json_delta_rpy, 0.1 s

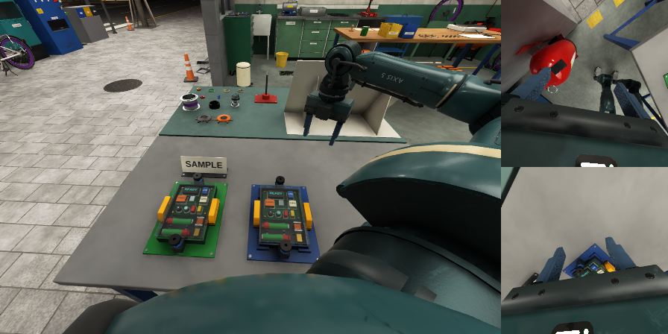R 346 -494 158, 0 0 -100, -95 -32 0, 70. L 421 416 238, 0 0 -100, 0 -100 0, 110. Base. Head -37 44. Camera 95 -49 480, 58 -43 -69, -60 -80 0

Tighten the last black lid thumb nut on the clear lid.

{"right": {"position": {"x": 0.8, "y": -1.5, "z": 0.0}, "rotation": {"roll": 0.3, "pitch": 0.4, "yaw": 0.7}}}
